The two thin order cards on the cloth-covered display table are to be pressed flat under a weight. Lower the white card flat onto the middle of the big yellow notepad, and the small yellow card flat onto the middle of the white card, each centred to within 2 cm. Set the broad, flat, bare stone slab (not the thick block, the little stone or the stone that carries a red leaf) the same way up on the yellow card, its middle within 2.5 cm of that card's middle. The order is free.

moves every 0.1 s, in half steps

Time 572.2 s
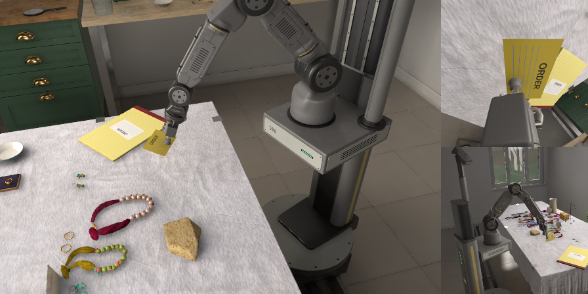C538 R448687500467594495406467499000e517571506

R432506580500520504500
R432506580500518504500
R432508580500518504500
R432510580500518502500e461540524
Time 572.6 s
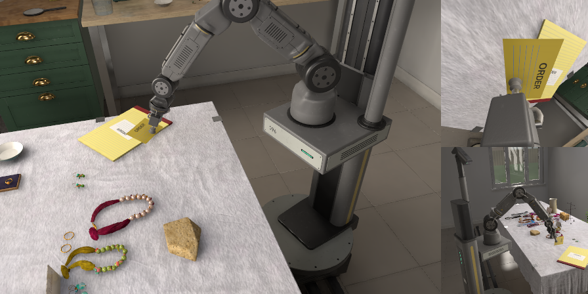C538 R435688516465594500407465511000e509578512

R432514578500516500500e459548522
R432516578500514492500e455560523
R434520580497514484500e451576525
R436526576497512478500
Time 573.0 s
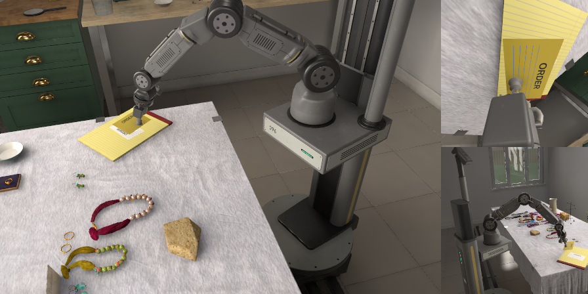C538 R418692536472596503407472524000e499591518

R440528569497510476500
R457530551497508478500
R475528527497504484500
R489516511500502492500
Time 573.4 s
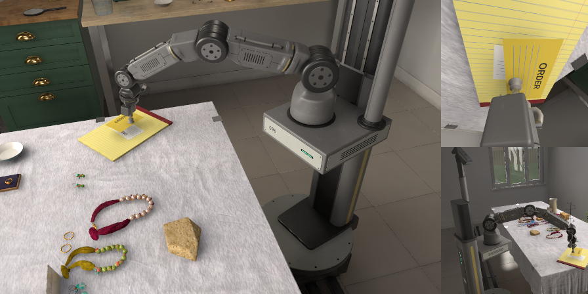C538 R409699547487599502406487530000e491613525

hold
hold
hold
hold
hold
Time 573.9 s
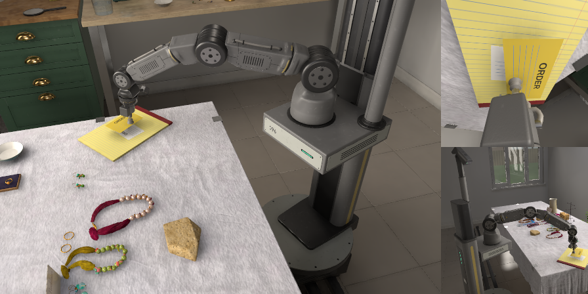C538 R408700548489599502405489531000e490615525

R500518500500500498500
R500534500498500494500
R498534500498500492500
R500526500498500492500
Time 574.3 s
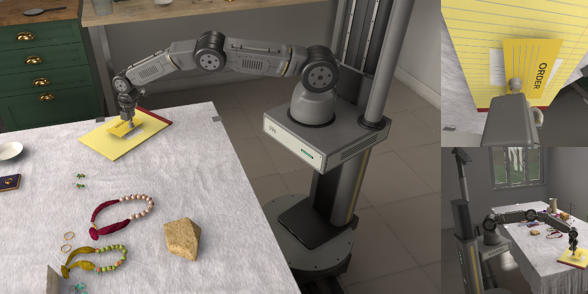C538 R408705548493600501405493531000e489622527

R500518500500500494500
R500510500500500494530
hold
hold
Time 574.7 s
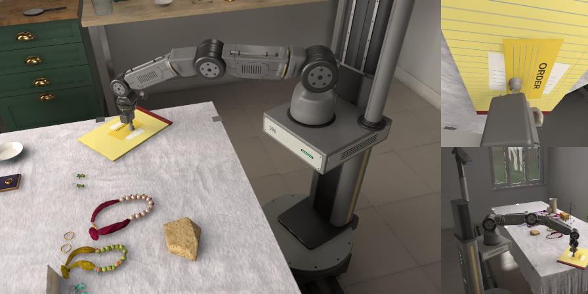C538 R408708548497600501405497531000e489628528

R500500500
hold
hold
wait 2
R502482494500498506500
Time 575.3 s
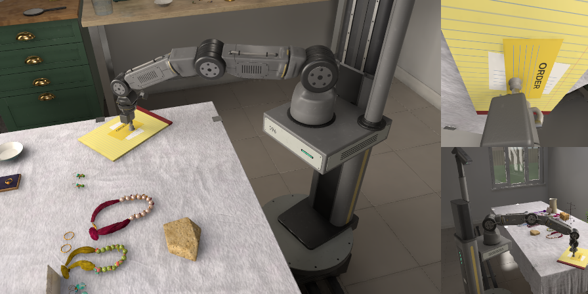C538 R408708548497600501405497531040e489628528

R505460486503496512500
R518444461503494520500
R531440438503490524500
R540446422503488526500
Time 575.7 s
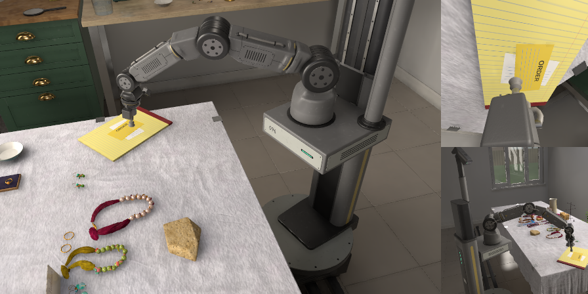C538 R412697539483598502405483526040e493604520

R543460413503486526500
R545470409501484522500
R547474407501482518500
R547480405501482512500
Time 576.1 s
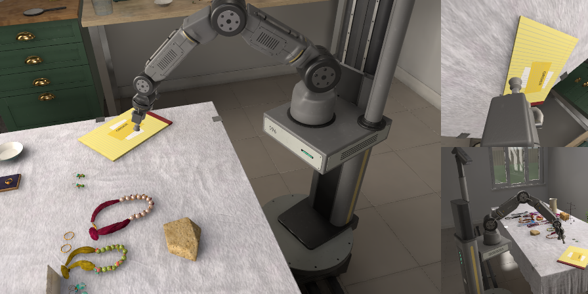C538 R421689519465594500407465514040e504584512

R545484405500482502500e532464458
R545486407500480498500e530472458
R547490405500480498500
R547492403500480498500
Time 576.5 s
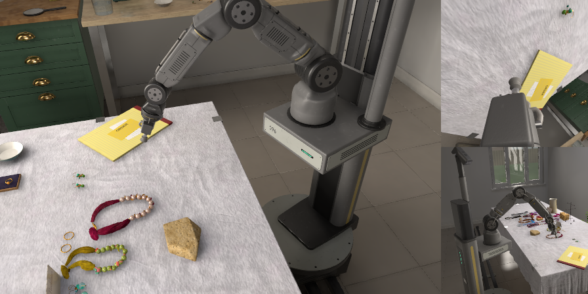C538 R431686501464593496407464501040e511577503

R545492405500478498500
R545494405500478498500
R545496403500478498500
R545498403500478498500
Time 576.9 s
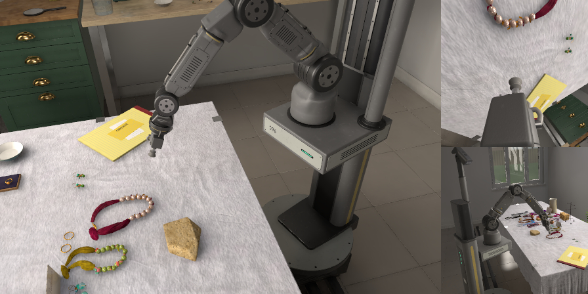C538 R442684476467594489408465484040e517574495

R545500405500478500500
R547502405500478500500
R547504403500478500500
R545506403500478500500e522506457
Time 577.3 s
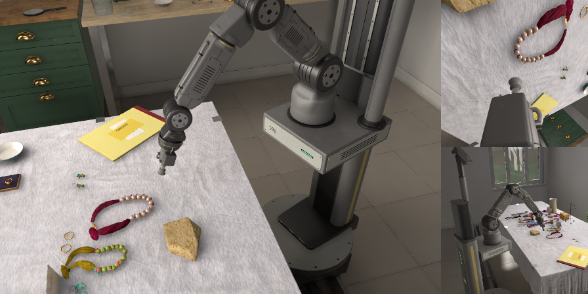C538 R452684455469594484412465468040e522574487

R545508403498478500500e520508457
R547510405498478500500
R545512405500478500500
R543518407502478498500
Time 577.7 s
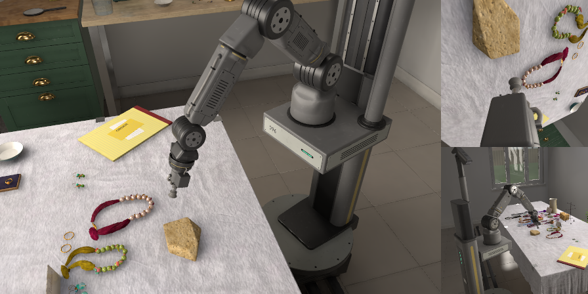C538 R463687433472594479419465454040e526576477

R539522418504480496500
R529526440508488492500
R518526465509492489500
R507516484506496492500
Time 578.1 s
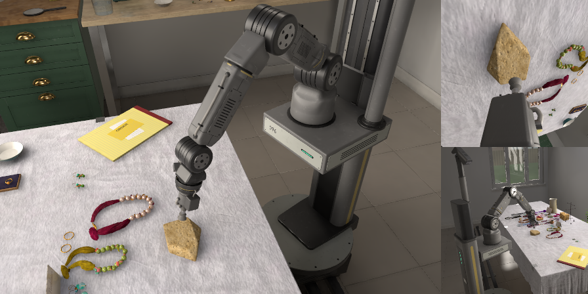C538 R469691420479596480422471444040e527583468

hold
hold
R502522500504500498460
R502544498506500494500
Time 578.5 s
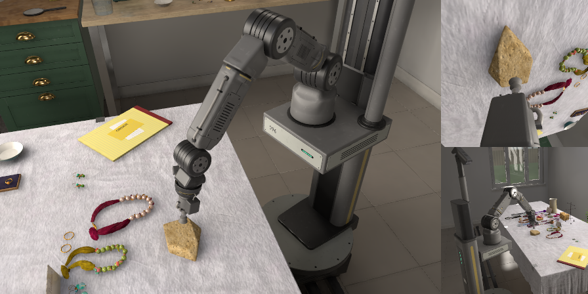C538 R470695419482597483422475442040e526585467

R502548498508500492500
R500542500509500489500
R500530500510500491500
R500518500508500494500
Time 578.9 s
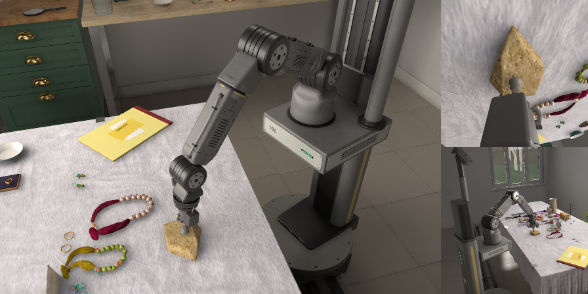C538 R470704419489599489421485441000e523593464

R502508502
hold
hold
R500496502
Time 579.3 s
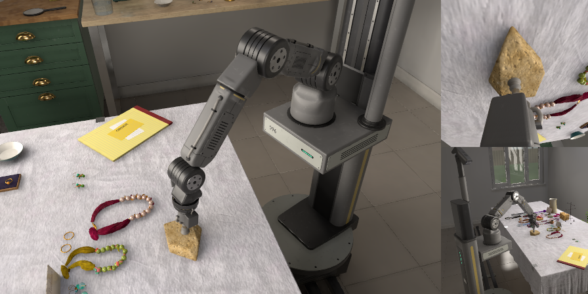C538 R470704419490599491420487441000e522594463

R498480506498500500500
R491452519492504508500
R482432533485508517500
R473428554481512521500
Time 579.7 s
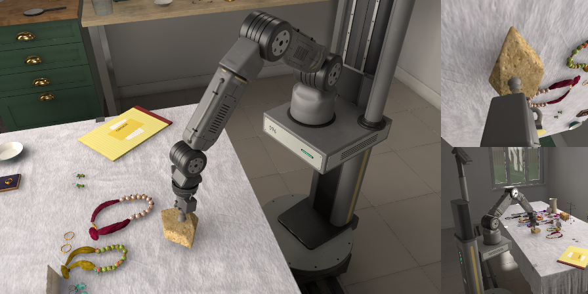C538 R468696423484598486420479444000e524585468

R462436572483516519500
R457448585489518513500e503454554
R455460589494520506500
R455468591498522504500
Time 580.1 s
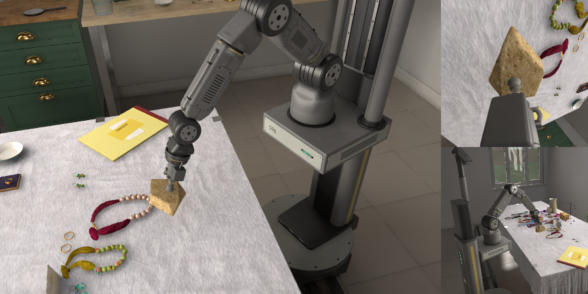C538 R459684440472594480416466458000e525575481

R453472593500522502500
R451478593500522500500
R451482595500522500500
R451486595500522502500
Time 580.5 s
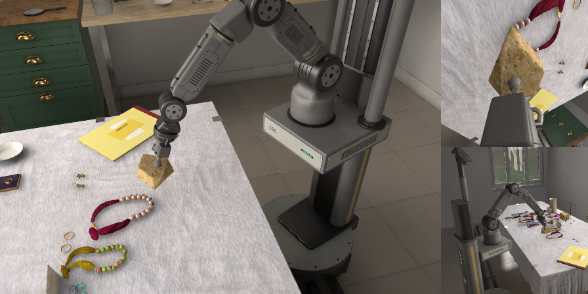C538 R448680461469594485410466473000e522572490

R453488595500522502500
R453492593500522500500
R451494595500522500500
R451496595500522502500e475512527
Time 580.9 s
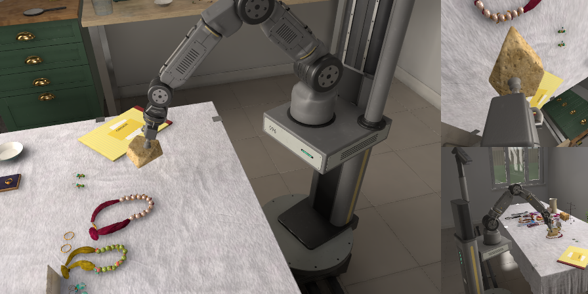C538 R437678483466594491407466489000e517573498

R451496595500520504500e475514525
R453500595500520504500
R453502595500520502500
R453504593500520502500
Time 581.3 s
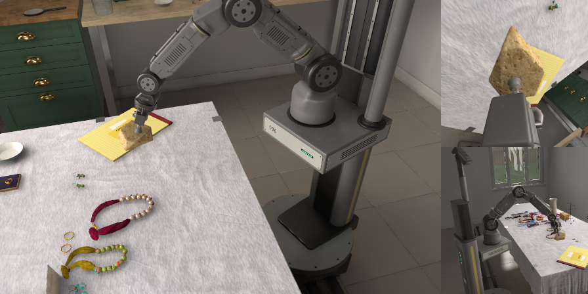C538 R426679504464593497407464504000e511577504

R451506593500518504500
R451510595500518504500
R453514595498518502500
R455518593500516500500
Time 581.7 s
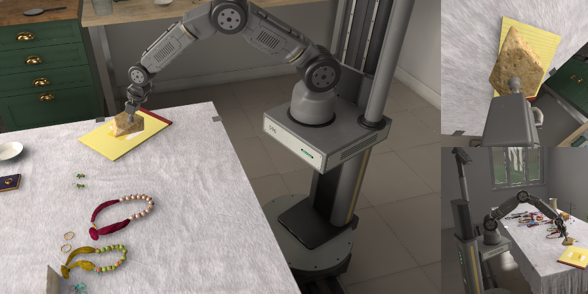C538 R414683528463593502409463519000e503585513

R455520591500516496500
R455528585499514488500e458578532
R460536578497512480500e454598535
R473536554497508480500
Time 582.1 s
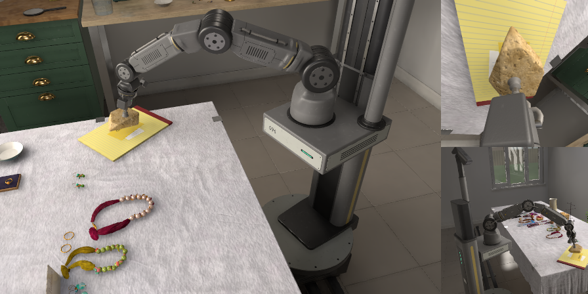C538 R405690546475597504407475528000e494602521

R486530529497506484500
R493516510499502490500
hold
hold
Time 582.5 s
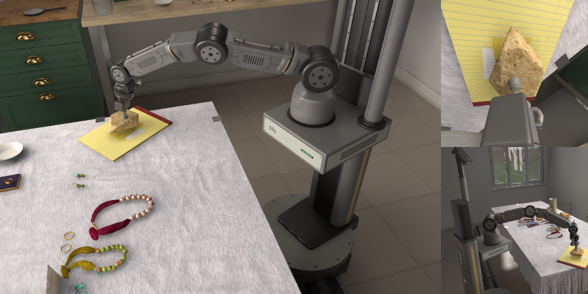C538 R403694548482598503406481530000e491613525

hold
R500514500500500498500
R500530500498500496500
R500532500498500494500
